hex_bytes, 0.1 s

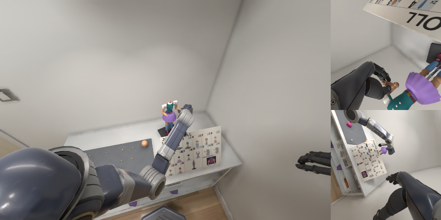R 455 356 89, 26 94 22, -62 0 78, 96, tips 15 -12 123, 21 106 124, 4 106 125, -13 107 122, -28 104 102. L 105 527 567, -45 41 79, -89 -24 -38, 7, tips 15 -36 124, 24 -57 125, 6 -59 125, -10 -43 56, -22 -42 51. Base. Camera 848, 0 68 74, 100 0 0

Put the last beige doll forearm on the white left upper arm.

8008008008008008000008008008008008008008008008008008008008008008007FF7D882C800800800FFF800800800800800800800800800800800800800800800800800800
